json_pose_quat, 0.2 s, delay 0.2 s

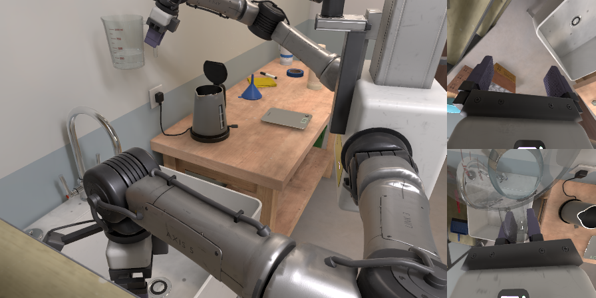R 662 -189 1362, 49 3 -87, 5 -100 -1, 22. L 407 486 1180, 4 -2 -100, 34 -94 3, 94. Base. Camera 201 786 1603, 20 -83 -51, -97 -24 0
{"right": {"position": [0.662, -0.189, 1.362], "rotation": [0.009, -0.967, -0.022, -0.253], "gripper": 0.022}, "left": {"position": [0.407, 0.486, 1.180], "rotation": [0.011, 0.984, 0.175, 0.017], "gripper": 0.094}, "base": [0.000, 0.000, 0.000]}

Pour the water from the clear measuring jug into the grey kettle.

{"right": {"position": [0.655, -0.231, 1.348], "rotation": [-0.027, -0.960, 0.121, -0.251], "gripper": 0.000}, "left": {"position": [0.407, 0.486, 1.181]}}
